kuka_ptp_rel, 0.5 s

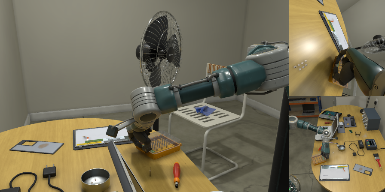R joints 95 -10 109 74 -144 -76 65, 459 -446 20, -32 19 -93, -53 -85 1, 4, tips 18 33 107, 22 58 108, 7 45 62, -10 43 56, -22 41 51. Torso joints 520. Camera 1108 -102 413, -85 -45 -29, -47 88 0

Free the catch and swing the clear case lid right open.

PTP_REL {A1 3.71, A2 -1.63, A3 4.04, A4 5.27, A5 -2.12, A6 7.08, A7 3.40}
GRIP(0.3)
SET_thumb({thumb_x 1.8, thumb_y 1.0, thumb_z -0.7})
